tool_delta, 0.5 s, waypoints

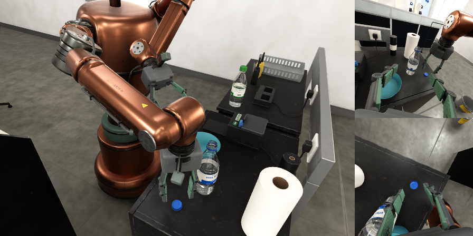R 24 539 376, 0 100 0, -98 0 -17, 64. L 20 405 585, 50 47 -73, -83 0 -56, 100. Camera 1423, 3 59 81, 100 -4 0

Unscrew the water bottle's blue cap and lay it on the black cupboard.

R500500422500500500507 L500500500
